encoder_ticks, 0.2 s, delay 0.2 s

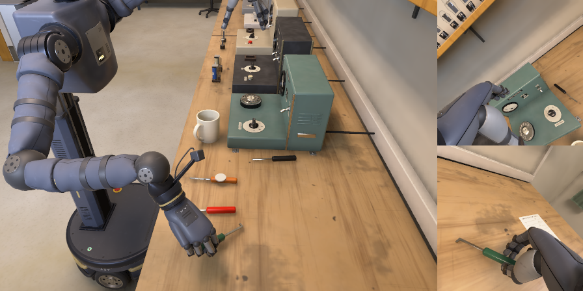R joints 10 59 2 88 39 -67 48, 534 -577 44, 12 12 -98, 71 -70 0, 12, tips 15 32 124, 24 60 125, 6 59 125, -10 40 65, -22 39 59. L joints 119 7 -92 71 -96 84 -115, 603 -39 380, 0 0 -100, -100 0 0, 96, tips 15 12 123, 21 -106 124, 4 -106 125, -13 -107 122, -28 -104 102. Torso joints 711. Camera 606 -1004 655, -7 79 -60, 100 8 -1
2165,2717,2065,3051,2492,1281,2592,12,15,32,124,24,60,125,6,59,125,-10,40,65,-22,39,59,3403,2130,997,2860,951,3008,736,96,15,12,123,21,-106,124,4,-106,125,-13,-107,122,-28,-104,102,711

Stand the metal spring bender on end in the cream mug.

2168,2771,2065,3187,2498,1220,2582,0,18,61,113,22,47,120,5,45,119,-10,40,61,-20,40,55,3403,2130,997,2860,951,3008,736,96,15,12,123,21,-106,124,4,-106,125,-13,-107,122,-28,-104,102,711
